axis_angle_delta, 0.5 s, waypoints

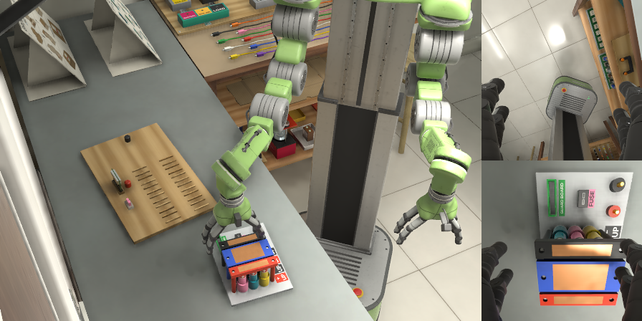R 626 -209 124, 0 0 -100, -61 79 0, 126, tips 19 -71 146, 18 75 146, -18 75 146, -18 -70 146. L 491 274 160, 0 0 -100, 31 -95 0, 126, tips 18 74 147, 18 -74 147, -18 -74 147, -18 74 147. Base. Camera 1603 145 1415, -68 -23 -70, -31 95 -1

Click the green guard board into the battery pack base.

right position: -5.2 -13.8 0.0; rotation: 0.00 0.16 0.99 3.5; gripper: 9.3; thumb: 0.0 1.5 0.0; index: 0.0 -2.3 0.1; middle: 0.0 -2.3 0.1; ring: 0.0 2.1 0.0
left position: 0.0 -0.1 0.0; rotation: 0.98 -0.20 -0.01 0.1
base: 0.0 0.0 0.0
